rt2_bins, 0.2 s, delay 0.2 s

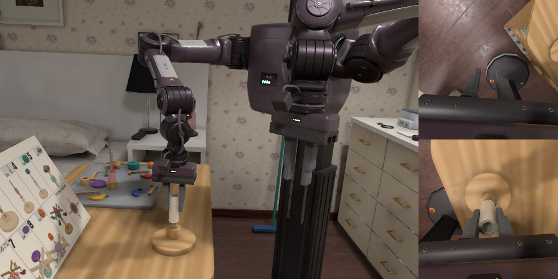R 464 -72 116, 0 0 -100, 64 -77 0, 27. L 457 281 308, 0 0 -100, 0 -100 0, 26. Base. Camera 982 582 520, -68 -69 -25, -72 69 4

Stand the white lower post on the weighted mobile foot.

0 129 128 124 128 128 128 255 128 128 128 128 128 128 194 128 128 128
